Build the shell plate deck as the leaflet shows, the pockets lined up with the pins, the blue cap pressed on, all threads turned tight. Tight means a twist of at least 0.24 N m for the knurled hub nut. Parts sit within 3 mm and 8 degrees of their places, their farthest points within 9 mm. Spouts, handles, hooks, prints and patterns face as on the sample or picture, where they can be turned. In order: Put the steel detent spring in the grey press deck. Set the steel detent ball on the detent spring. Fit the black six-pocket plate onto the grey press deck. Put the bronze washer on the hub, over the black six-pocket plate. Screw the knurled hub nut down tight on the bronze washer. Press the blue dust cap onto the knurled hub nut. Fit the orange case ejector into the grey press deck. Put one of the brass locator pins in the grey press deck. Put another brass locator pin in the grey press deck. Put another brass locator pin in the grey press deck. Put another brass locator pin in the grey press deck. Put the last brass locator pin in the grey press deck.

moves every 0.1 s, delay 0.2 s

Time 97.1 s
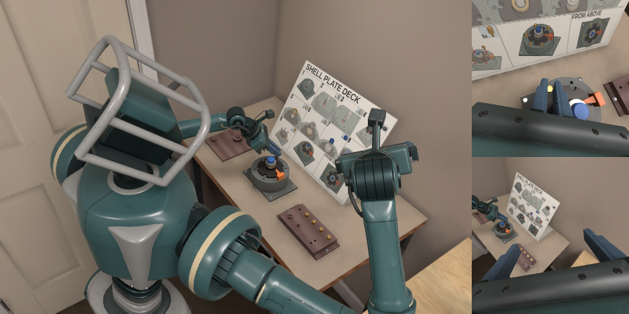C543 R566635399533549581591461486110e558673316 L534737512570572503505500400011e423707494

L500505500
L500503500
hold
hold
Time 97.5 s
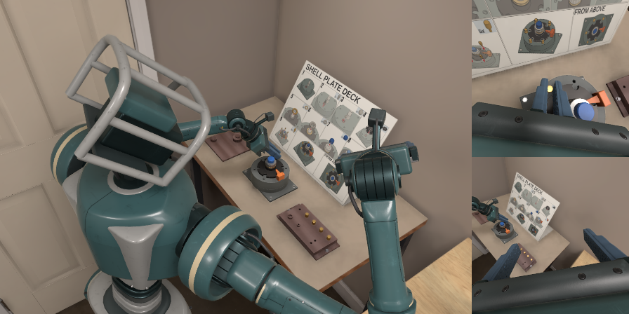C543 R566635399533549581591461486110e558673316 L534739512570572503505500400011e423708494

hold
L500499500500501500510
L500499500500501500508
hold
hold
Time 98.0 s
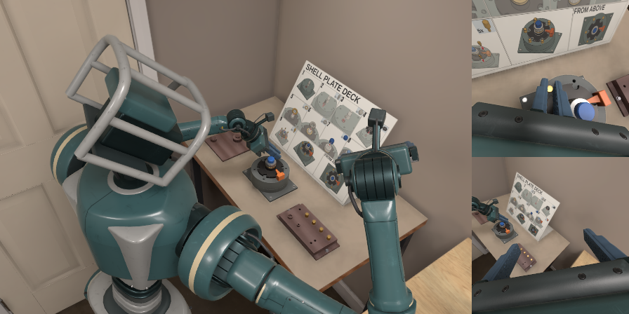C543 R566635399533549581591461486110e558673316 L534739512570572503504500400011e423708494

hold
hold
L499498500
L497494500
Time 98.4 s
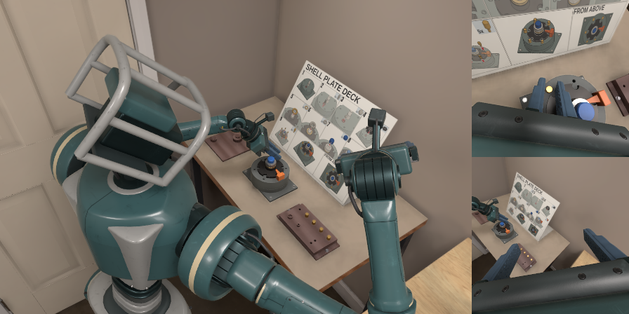C543 R566635399533549581591461486110e558673316 L534739512570572503504500400019e423708494

L495485499500500499508
L491475497500501498500
L490468490500502498500
L492465479500502498500
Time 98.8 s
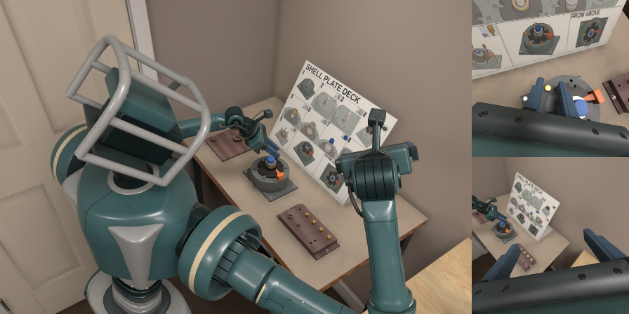C543 R566635399533549581591461486110e558673316 L532733511571571502503500400027e420707496

L497471468500502498500
L504483459500503498500
L511496453499503497500
L515506453499503497500
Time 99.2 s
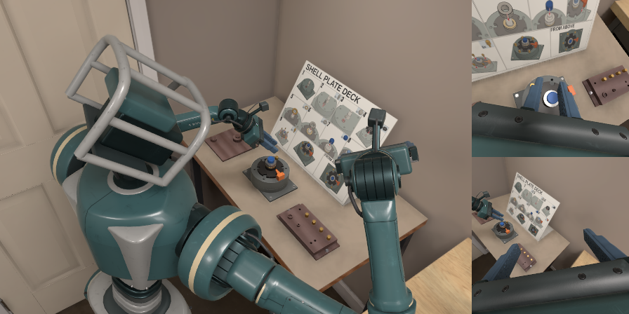C543 R566635399533549581591461486110e558673316 L530721498573568500500500400027e418705497

L517512454500503497500
L518516456500503497500
L519519457500503497500
L520522459500502498500
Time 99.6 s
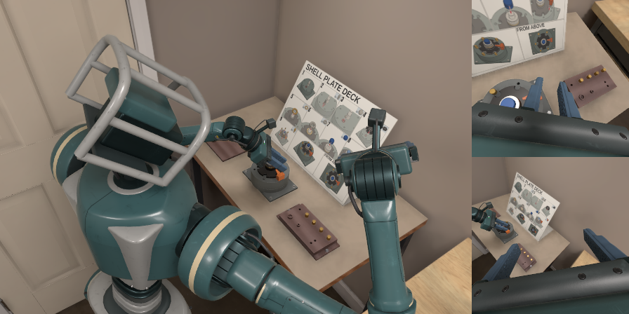C543 R566635399533549581591461486110e558673316 L538725477576565496495499400027e425711491

L519522463500502498500
L518522467500503497500
L516522473
L513518480500502498500
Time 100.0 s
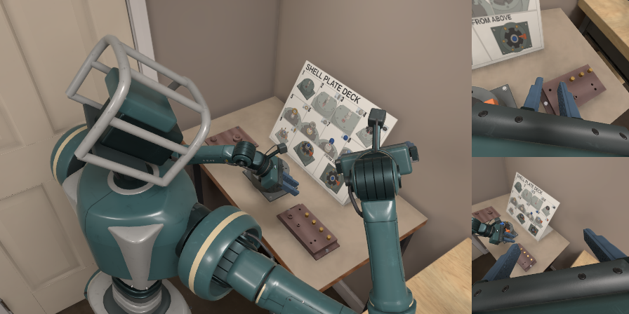C543 R566635399533549581591461486110e558673316 L546735461578562493492500400027e432718482

L509514486
L506510493
L503506497
hold
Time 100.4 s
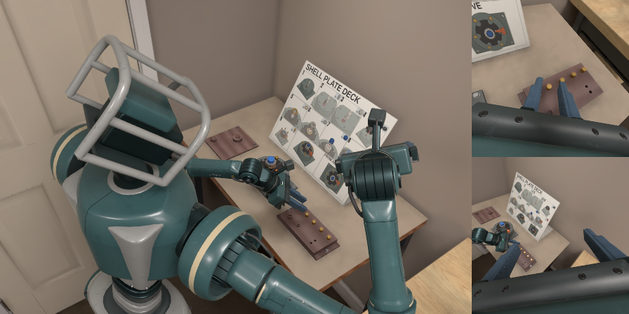C543 R566635399533549581591461486110e558673316 L551742454579560492490500401027e436721477

hold
L500500500
hold
L501503500
L504508500
L506512499
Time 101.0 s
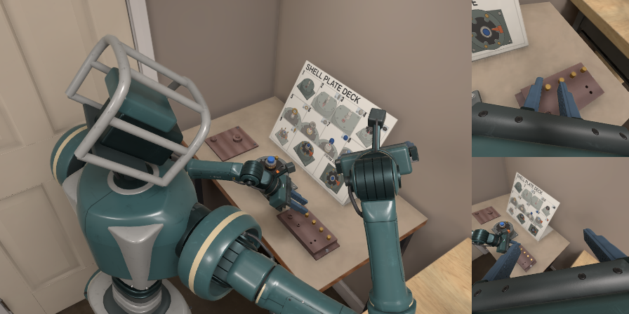C543 R566635399533549581591461486110e558673316 L551743454579560492490500401027e436721477

L507514499
L507512499
L505508500
L502505500
